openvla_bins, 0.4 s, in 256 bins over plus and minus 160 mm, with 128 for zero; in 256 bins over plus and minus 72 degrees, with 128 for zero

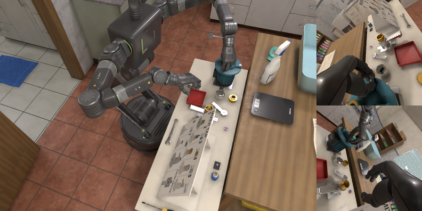R 168 -75 1152, 47 64 61, 81 -58 -2, 35, tips 15 22 124, 23 72 126, 6 72 125, -10 40 66, -21 39 59. L 377 -218 1351, 5 56 82, -3 -82 56, 6, tips 15 -35 124, 24 -55 125, 6 -57 125, -10 -41 59, -21 -40 54. Base. Camera 1976, -4 -57 -82

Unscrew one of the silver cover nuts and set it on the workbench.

128 128 128 128 128 128 95 128 128 128 128 128 128 128 128 128 128 128 128 128 128 128 128 128 128 125 95 80 0 128 128 128 128 128 128 128 128 128 128 127 128 128 128 128 128 128 128
